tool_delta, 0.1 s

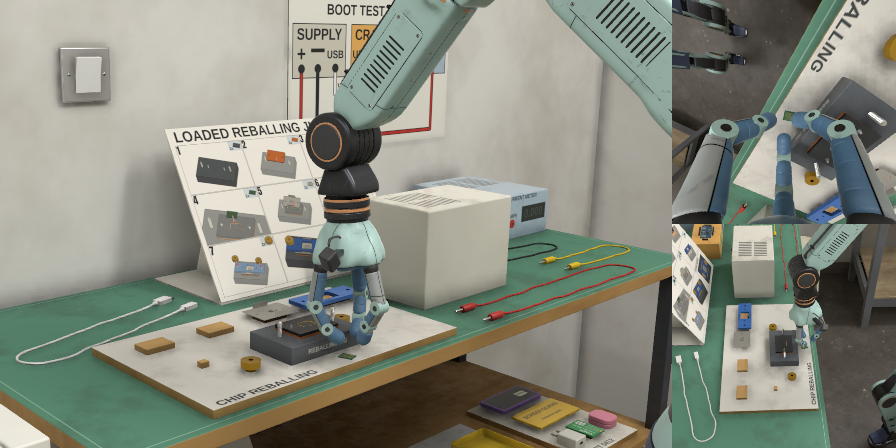R 30 397 1137, 7 100 -6, -70 9 71, 21, tips 0 -19 146, 16 9 146, -16 9 146. Camera 445, 0 22 98, 100 -2 0

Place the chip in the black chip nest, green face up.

R500500503500500500501t500500500i500500499m500500500
